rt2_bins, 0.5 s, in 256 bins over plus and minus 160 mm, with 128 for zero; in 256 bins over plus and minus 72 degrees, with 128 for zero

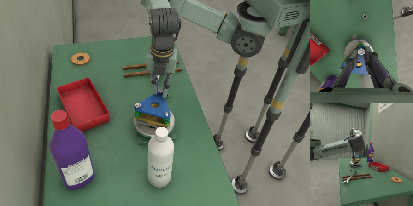R 604 121 143, 0 0 -100, -90 44 0, 17. Base. Camera 847 765 816, -22 -64 -73, -95 31 2

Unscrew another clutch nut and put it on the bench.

0 129 127 128 128 128 91 197 128 128 128
